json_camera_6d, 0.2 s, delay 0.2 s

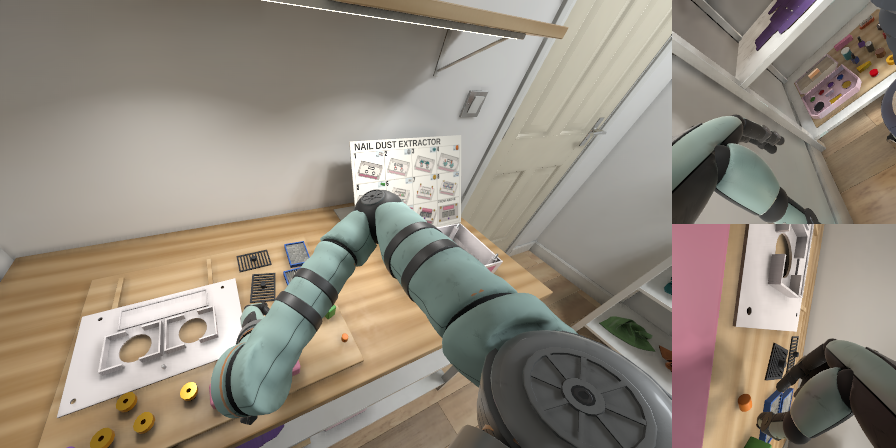R -118 187 498, 35 23 91, -78 -46 42, 15, tips 13 20 104, 13 59 105, 6 37 62. L -350 826 291, -11 77 63, 59 56 -58, 81, tips 13 10 103, 18 -89 104, 3 -89 105. Base. Head -37 31. Camera 1325, 11 -77 -63
{"right": {"position": [-0.118, 0.187, 0.498], "rotation": [-0.510, 0.860, -0.019, -0.784, -0.456, 0.420], "gripper": 0.015, "thumb": [0.013, 0.020, 0.104], "index": [0.013, 0.059, 0.105], "middle": [0.006, 0.037, 0.062]}, "left": {"position": [-0.350, 0.826, 0.291], "rotation": [0.799, -0.308, 0.516, 0.591, 0.562, -0.579], "gripper": 0.081, "thumb": [0.013, 0.010, 0.103], "index": [0.018, -0.089, 0.104], "middle": [0.003, -0.089, 0.105]}, "base": [0.000, 0.000, 0.000], "head": [-0.645, 0.542]}

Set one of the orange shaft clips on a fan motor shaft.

{"right": {"position": [-0.114, 0.196, 0.515], "rotation": [-0.499, 0.866, -0.024, -0.796, -0.447, 0.409], "gripper": 0.016, "thumb": [0.013, 0.020, 0.104], "index": [0.012, 0.058, 0.105], "middle": [0.005, 0.037, 0.062]}, "left": {"position": [-0.350, 0.826, 0.291], "rotation": [0.799, -0.308, 0.517, 0.591, 0.561, -0.579], "gripper": 0.081, "thumb": [0.013, 0.010, 0.103], "index": [0.018, -0.089, 0.104], "middle": [0.003, -0.089, 0.105]}, "base": [0.000, 0.000, 0.000], "head": [-0.644, 0.542]}
